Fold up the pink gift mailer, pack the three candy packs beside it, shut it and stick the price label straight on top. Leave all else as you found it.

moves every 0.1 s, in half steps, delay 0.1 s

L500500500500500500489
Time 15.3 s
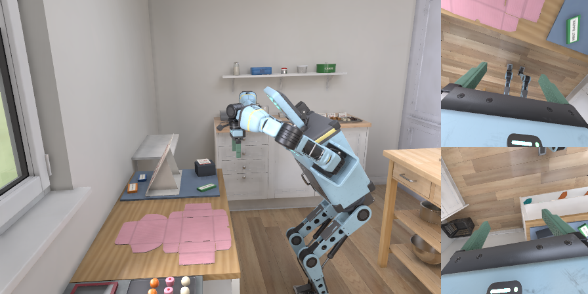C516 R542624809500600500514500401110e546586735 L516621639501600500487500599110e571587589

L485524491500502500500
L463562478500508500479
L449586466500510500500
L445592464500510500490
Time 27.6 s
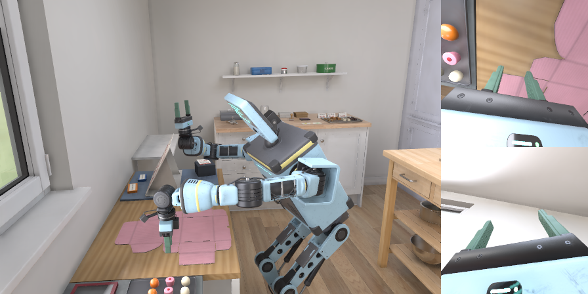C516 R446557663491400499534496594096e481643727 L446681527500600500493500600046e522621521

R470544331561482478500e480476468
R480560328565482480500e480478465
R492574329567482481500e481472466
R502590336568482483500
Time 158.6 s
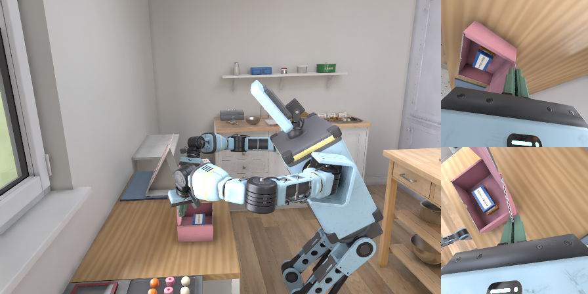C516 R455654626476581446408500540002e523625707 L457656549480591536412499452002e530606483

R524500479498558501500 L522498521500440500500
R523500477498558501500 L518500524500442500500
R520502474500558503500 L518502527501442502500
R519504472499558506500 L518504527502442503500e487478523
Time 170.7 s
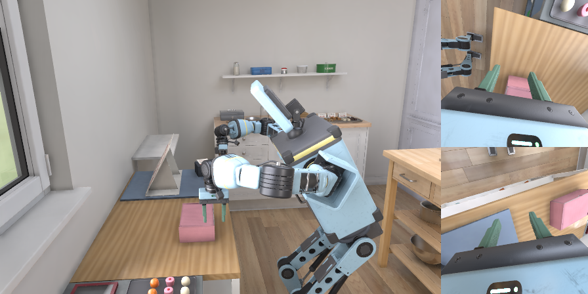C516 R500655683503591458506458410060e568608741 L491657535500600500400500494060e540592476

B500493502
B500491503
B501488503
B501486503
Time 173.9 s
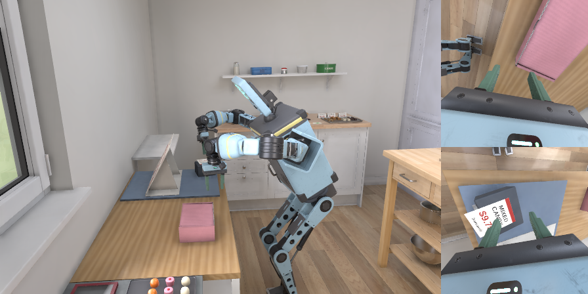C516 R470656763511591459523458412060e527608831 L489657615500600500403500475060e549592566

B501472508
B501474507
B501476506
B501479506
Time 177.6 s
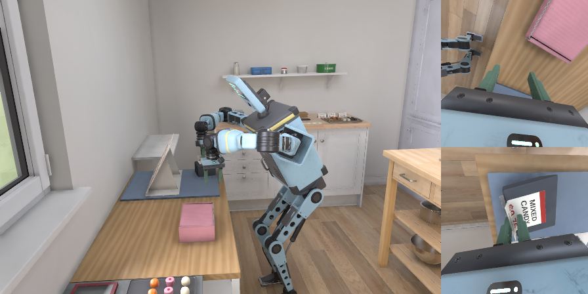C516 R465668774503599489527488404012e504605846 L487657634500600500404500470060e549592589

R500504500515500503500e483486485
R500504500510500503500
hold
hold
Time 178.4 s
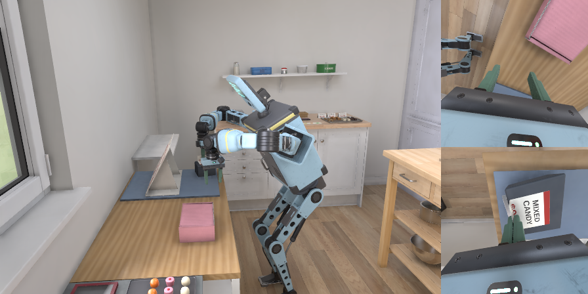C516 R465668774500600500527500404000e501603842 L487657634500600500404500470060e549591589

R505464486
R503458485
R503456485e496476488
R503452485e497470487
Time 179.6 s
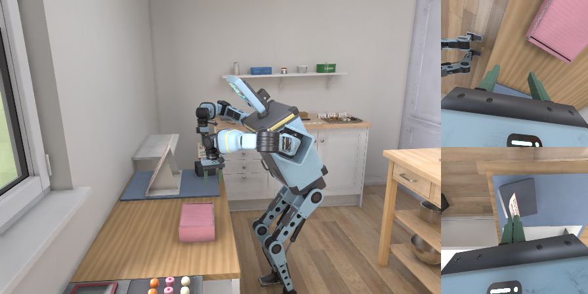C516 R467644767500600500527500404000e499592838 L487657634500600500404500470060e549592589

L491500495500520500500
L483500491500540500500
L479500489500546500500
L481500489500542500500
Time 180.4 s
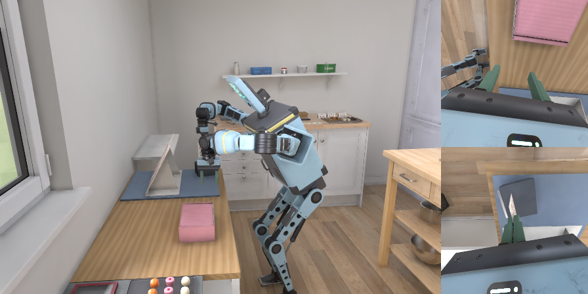C516 R467644767500600500527500404000e499592838 L483657631501600500400501506060e547594590

L500500500
hold
B501502501
B501506503
B502511505
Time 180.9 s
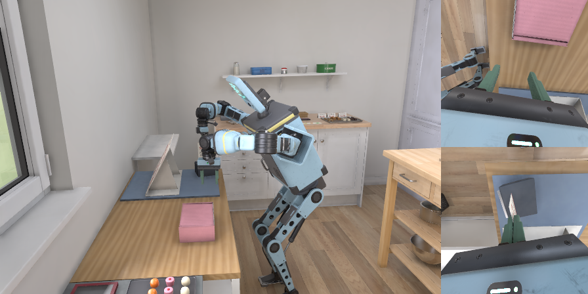C516 R467644767500600500527500404000e499592837 L483657631500600500400500506060e547594589

B503515506
B504519508
B505522510
B506525511
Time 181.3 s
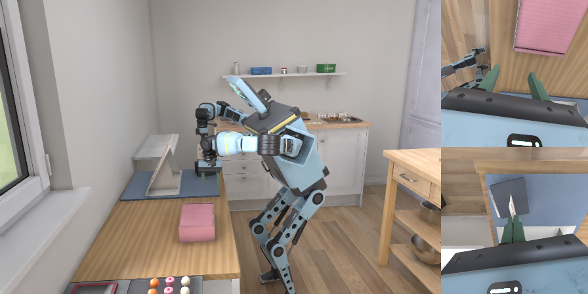C516 R467644758500600500529500404000e497592829 L485657623500600500400500504060e550594582

B507529513
B507532514
B507534515
B508535515
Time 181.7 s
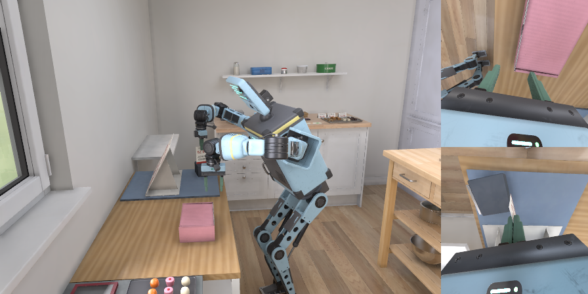C516 R466644740500600500533500406000e494592813 L489657606500600500400500500060e556594568

B508536516
B508537517
B508537517
B508537516
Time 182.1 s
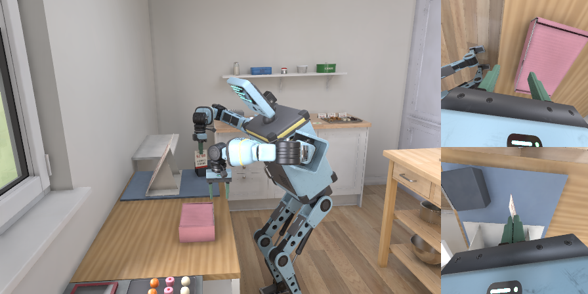C516 R466644718500600500538500407000e490592792 L496657585500600500400500495060e564594550

B508536516
B508535516
B507533515
B507531514
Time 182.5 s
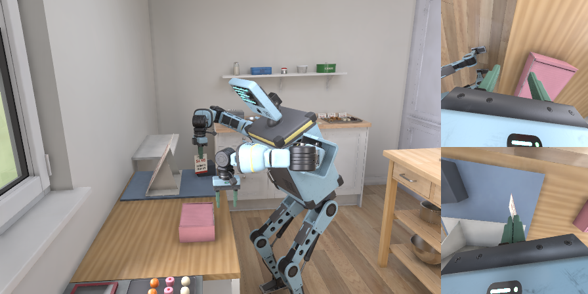C516 R468644695500600500542500409000e488592770 L504657564500600500400500490060e574594533

B506528513
R500500503 B506526511
B505523510
B504519508
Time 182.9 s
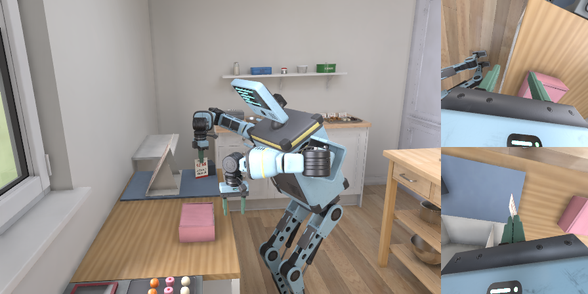C516 R469644677500600500546500411000e487592753 L511657547500600500401500486060e582594519

B503514506
B503510505
B502506503
hold
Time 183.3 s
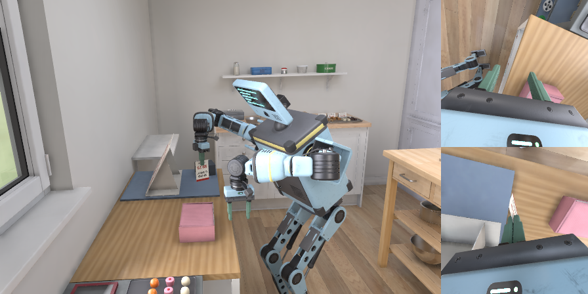C516 R471644668500600500548500412000e486592744 L515657539500600500401500484060e587594512

hold
hold
hold
hold
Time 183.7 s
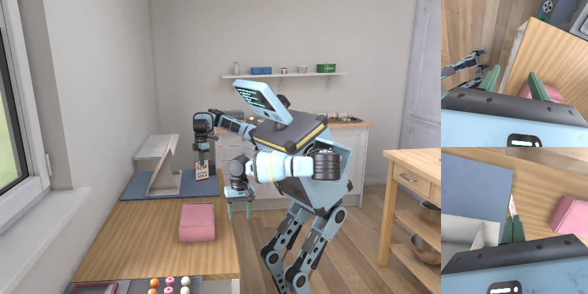C516 R471644667500600500548500412000e486592743 L515657538500600500401500484060e587594511

hold
hold
R500500497500504503500
R497500477497520515500
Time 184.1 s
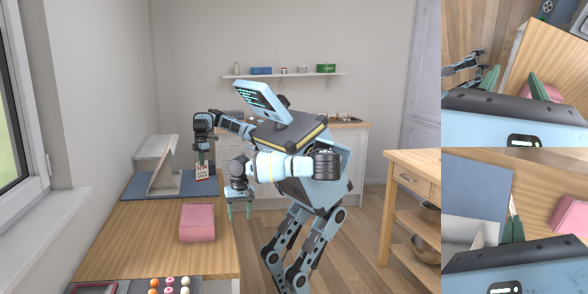C516 R471644667500600500548500412000e486592743 L516657538500600500401500484060e587594511

R496498455491536527500
R495498448489542531500e485488468
R495498448489542531500e481490459
R495502448486544531500
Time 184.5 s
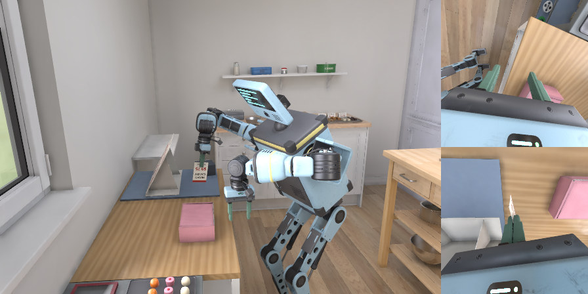C516 R470644659482598497526502404000e484590738 L516657538500600500401500484060e587594511

R495502448482546529500
R497504444478548524500
R497506441476548524500
R498508438473548524500
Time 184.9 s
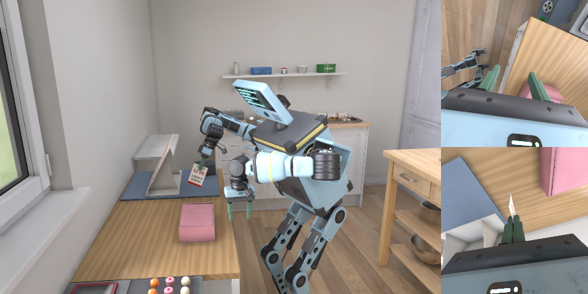C516 R469644647460592495492491401000e480587726 L516657538500600500401500484060e587594511

R499510437470548520500
R498510436469548519500
R499510433468546520500e491494413
R500512429465544520500e496496410
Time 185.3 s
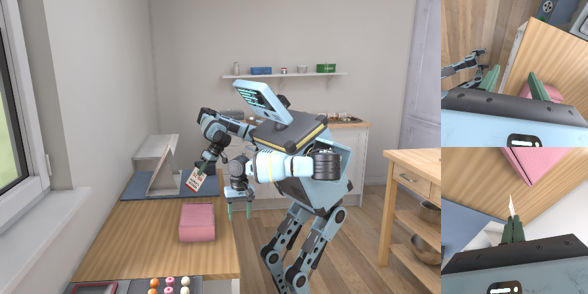C516 R469646633444583495461468414000e477586709 L515657538500600500401500484060e587594511

R502512425462542517500e502500408
R502514420461540515500e505510405
R501512416459540516500
R502514415458538517500
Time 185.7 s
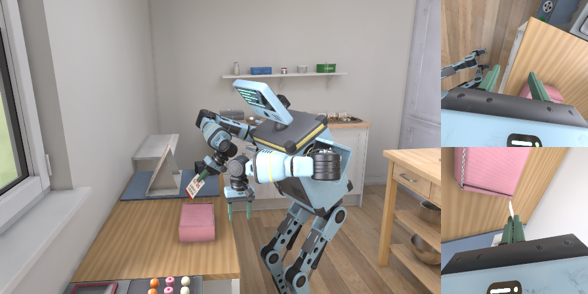C516 R469649617432573494443441443000e477586688 L516657538500600500401500484060e587594511

R502514415458538517500
R502514415458538517500
R502512420461534515500
R502508450475520510500
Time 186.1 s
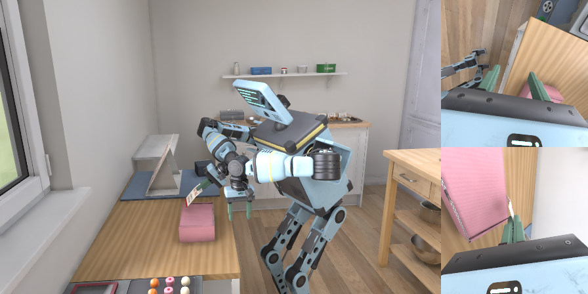C516 R470652598421561495440422483000e481594667 L515657538500600500401500484060e587594511

hold
hold
hold
R500500500
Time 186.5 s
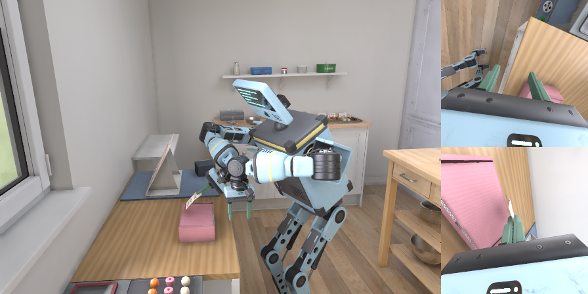C516 R470653592418558496442418497000e483597660 L515657538500600500401500484060e587594511

hold
R502510499
R502530499
R504540499
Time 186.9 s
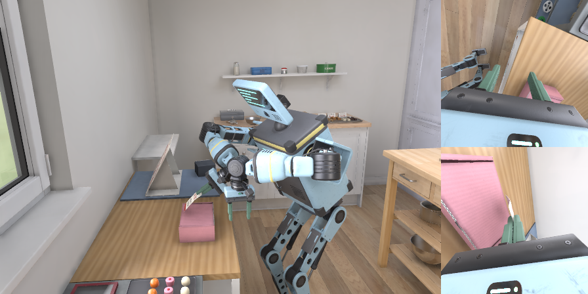C516 R471654592418558496442418497000e483598660 L516657538500600500401500484060e587594511

R510536500
R514532499500500503500
R517530499
R516530501499500506500
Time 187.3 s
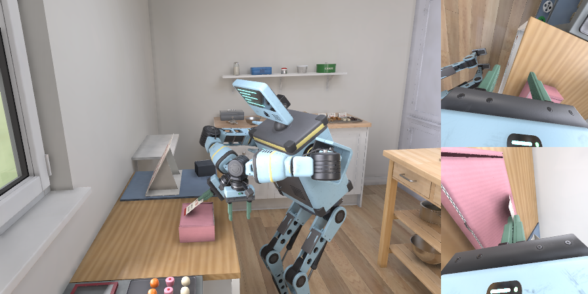C516 R472662591418557496443418497000e483603658 L515657538500600500401500484060e587594511

R513528500501500507500
R513528500501498507500e511508481
R508524501499500508500e514500479
R504516499498500507500e511500484
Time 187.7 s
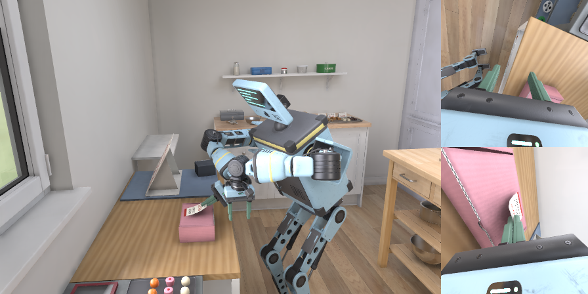C516 R476669591415553495447415497000e485606654 L515657538500600500401500484060e587594511

R502508499
R500502500500500500512
hold
hold
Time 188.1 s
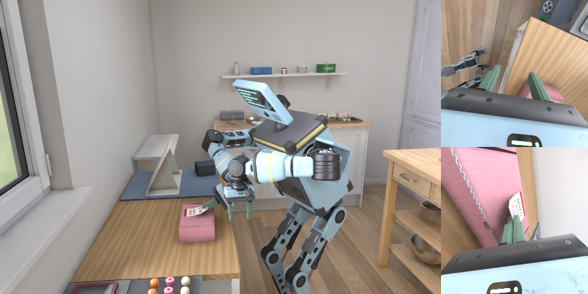C516 R476671591414550495450414498001e487606652 L515657538500600500401500484060e587594511

hold
hold
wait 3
R498500501
hold
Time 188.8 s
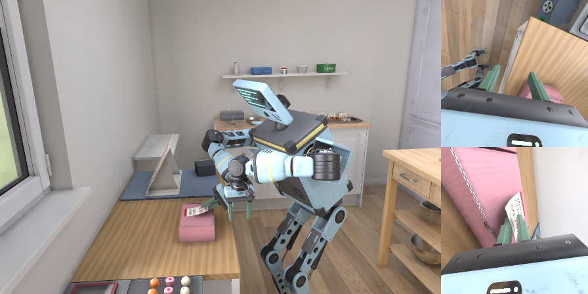C516 R476671591414550495450414498012e487606652 L516657538500600500401500484060e587594511

hold
hold
R521498501501500489500
R542496503502500476500
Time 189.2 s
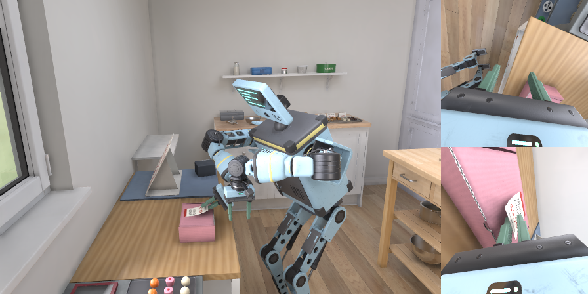C516 R476671592414550495450414498012e486606652 L515657538500600500401500484060e587594511

R552492502503500468500
R555490503502500460500
R557486501501500456500
R551484504501500456500
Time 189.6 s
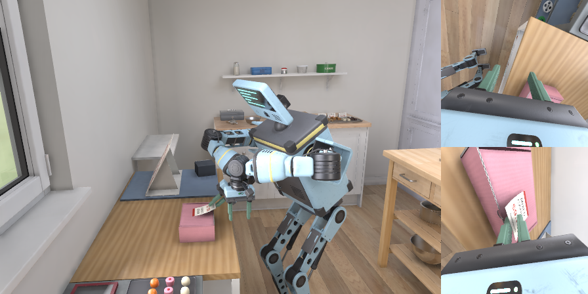C516 R487669592428569496431428496012e485605655 L516657538500600500401500484060e587594511

R530490502501500472500
R508498501
R502502499502500499500
hold
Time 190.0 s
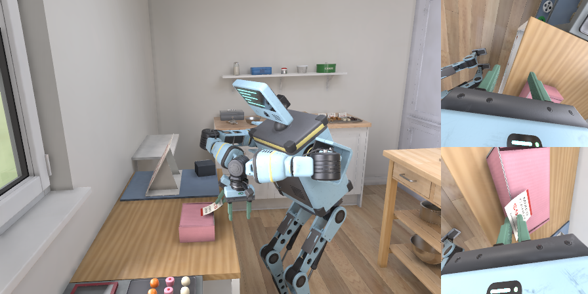C516 R494667593444583496417444496012e483605658 L515657538500600500401500484060e587594511

hold
R498498501499500508488
R500496503498500514500
R501496502498500514500e510486487
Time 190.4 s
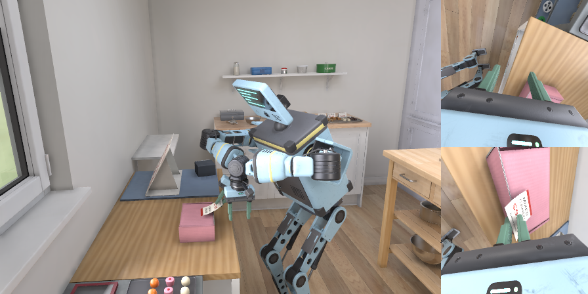C516 R494667593442582497419442495011e483605657 L515657538500600500401500484060e587594511

R500496500499502511500e513478485
R500498500500502510500e511474489
R497494500500500510500
R490474500499500521500e519462485
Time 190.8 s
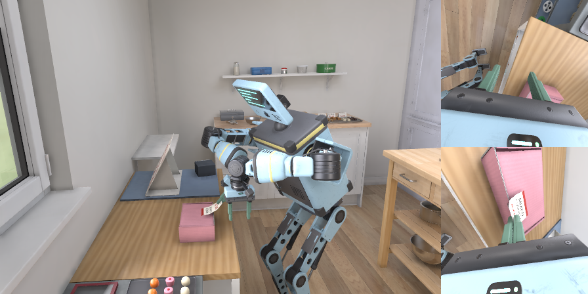C516 R494666593435576496424435496000e486601654 L516657538500600500401500484060e587594511

R482456499499500531500e533440477
R470454498500500530500e529444485
R460464498500500523500
R443476499500500513500
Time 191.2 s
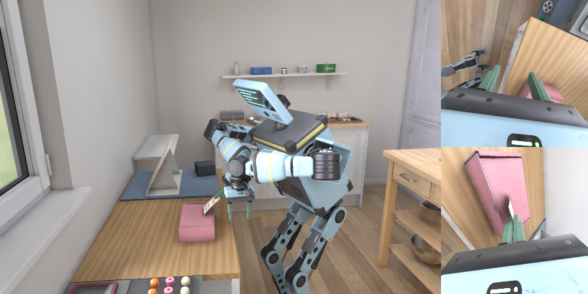C516 R490659593422562496438422497000e491591651 L516657538500600500401500484060e587594511

R430486498
R428492498
R432492497
R458496497
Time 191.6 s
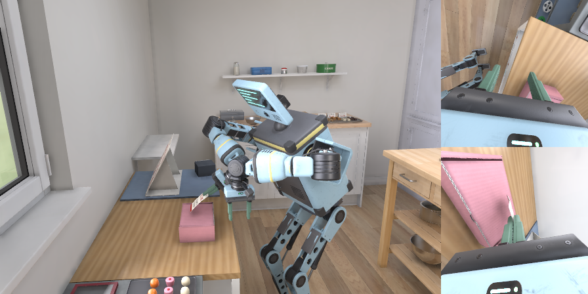C516 R476655592418557496443418497000e488589656 L515657538500600500401500484060e587594511

R487498500
R500500500
hold
R500504500 L493500501500500500491
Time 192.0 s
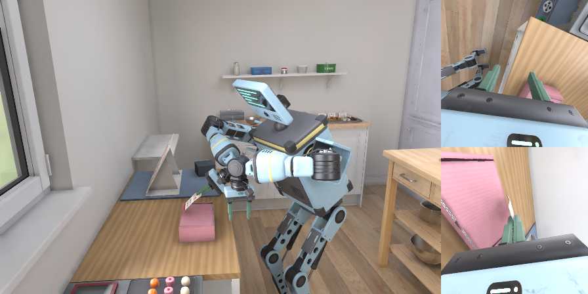C516 R470654592418557496443418497000e487589658 L516657538500600500401500484060e587594511

R502520499 L455504507500502500500
R504534499 L414508513500506500486
R507538499 L395510515500508500500
R513532500498498501500 L395510515500506500491
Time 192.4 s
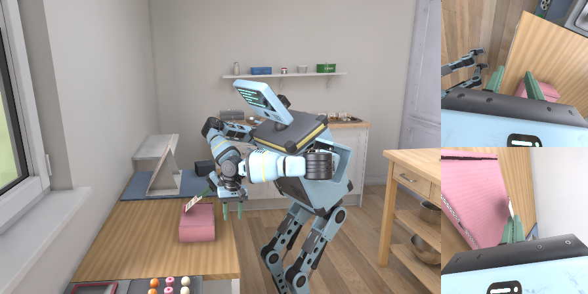C516 R471658592418558496443418497000e487592657 L506658540500600500401500486041e578594515

R518528501500500503500 L398508516500506500500e407510560
R516526501501500504500 L397508517500506500491e413512567
R513528500499500506500 L400510522500506503500
R511528501498500507500 L410514531500506503495
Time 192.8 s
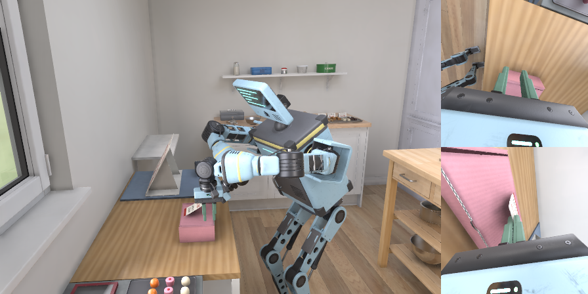C516 R474665592417556495444417497000e488595654 L483659543501600500400501491023e558597528

R510524500499500508500 L426514548
R507520499501500507500 L442512563498504501496
R503512500499500506500 L459514577
L470516592500500500496
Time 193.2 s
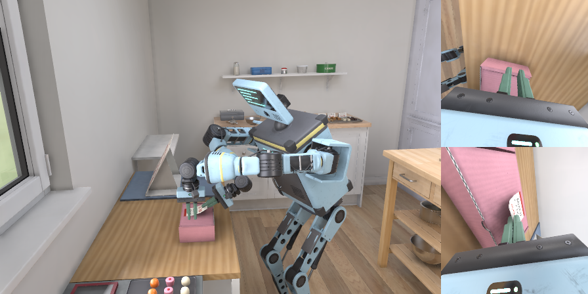C516 R476670592415552495448414497000e489600650 L468662551500600500400500494014e543602544

L478518598
L481518603
L483516602
L485520598
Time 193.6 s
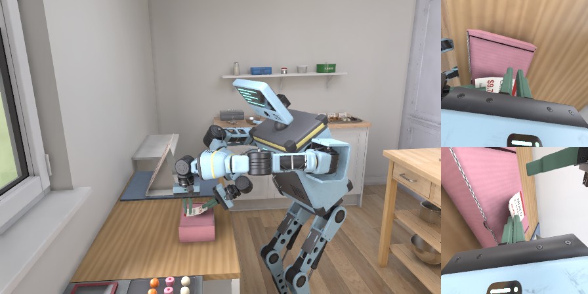C516 R476671592414550495450413498000e489600649 L461666574501600500400501494010e535605557

L489530574
L493538546501500502503
L496532521501500502503
L499520506500500500495
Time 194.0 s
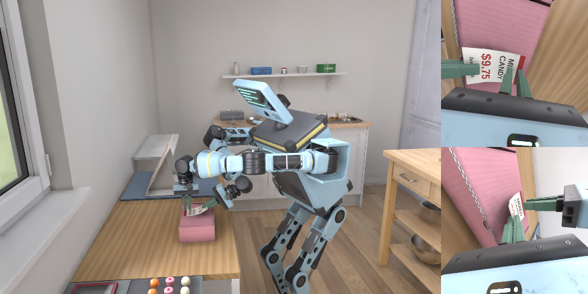C516 R476671592414550495450413498000e489600649 L458673591500600500400500494013e531610568

L500514500
L500514500
L500512500
L500512500500502500500
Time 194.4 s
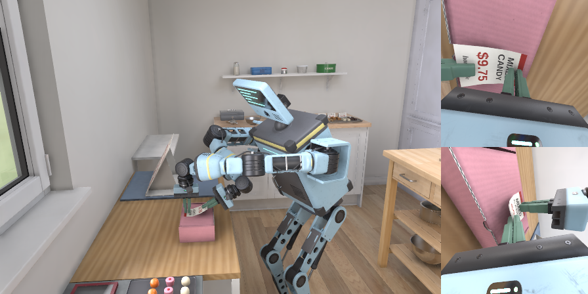C516 R476671592414550495450413498000e489600649 L458675591500600500400500494005e531611569

hold
hold
R500500500500500500512
hold
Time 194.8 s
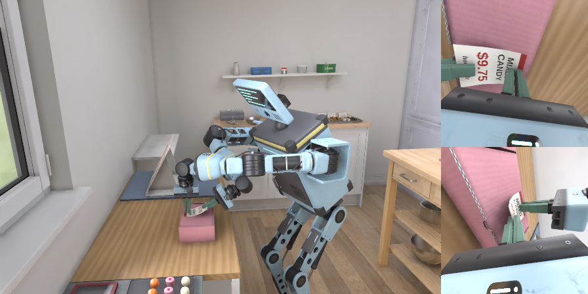C516 R476671592414550495450413497000e489600649 L458675591500600500400500494005e531611569

hold
hold
hold
hold
